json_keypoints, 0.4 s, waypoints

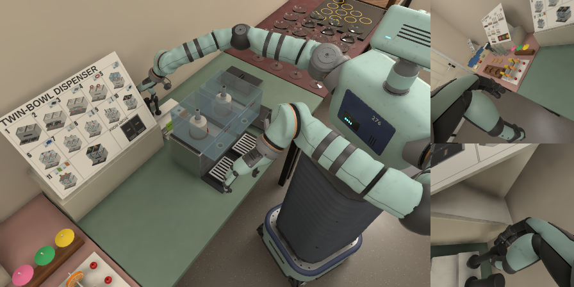R 603 -595 940, 0 0 -100, 92 -38 0, 16, tips 13 26 104, 20 54 105, 5 55 105. L 542 18 1162, 1 0 -100, -100 -4 -1, 65, tips 13 0 105, 20 -78 106, 6 -78 105. Base. Camera 788 335 1807, -29 -55 -78, -88 47 1
{"right": {"points": [603.2, -595.1, 1060.2, 586.7, -588.5, 940.2, 619.8, -602.2, 940.3], "thumb": [13.3, 25.9, 103.5], "index": [20.3, 54.0, 104.8], "middle": [5.2, 54.7, 104.8]}, "left": {"points": [541.2, 18.3, 1282.1, 499.5, 16.6, 1161.8, 584.5, 19.7, 1162.4], "thumb": [13.0, -0.5, 104.7], "index": [20.5, -78.2, 105.7], "middle": [5.7, -78.1, 105.5]}, "base": [0.0, 0.0, 0.000]}

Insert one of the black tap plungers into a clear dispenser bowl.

{"right": {"points": [597.2, -581.5, 1113.2, 587.3, -578.0, 993.2, 606.9, -585.5, 993.2], "thumb": [13.2, 34.7, 101.5], "index": [19.3, 50.0, 103.8], "middle": [5.0, 49.8, 103.0]}, "left": {"points": [540.8, 18.5, 1282.3, 499.1, 16.7, 1162.0, 584.2, 19.8, 1162.6], "thumb": [13.0, -0.3, 104.6], "index": [20.4, -77.8, 105.6], "middle": [5.7, -78.3, 105.5]}, "base": [-0.1, 0.0, 0.000]}
